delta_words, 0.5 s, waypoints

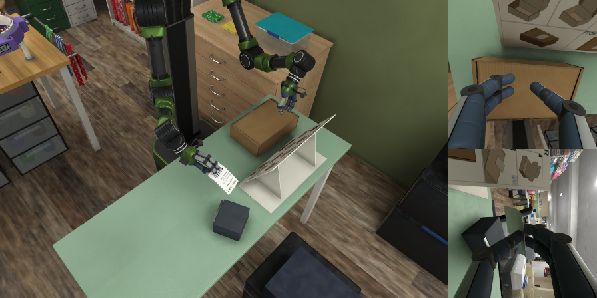R -14 1016 744, 86 13 -50, 12 -99 -7, 0, tips 0 -6 144, 12 6 146, -12 6 146. L 306 1027 1100, -3 99 -14, -72 -12 -68, 24, tips 0 21 145, 12 -20 147, -12 -20 146. Base. Camera 1204, 2 77 64, 100 -2 0

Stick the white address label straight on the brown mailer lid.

R right 53 up 1 away 96 tipaway 1 cw 6 tipleft 1t500515492i500486493m500484492 L left 7 down 2 near 6 tipaway 9 cw 1 tipright 2 open 5t500503500i500497500m500498500 B500500500
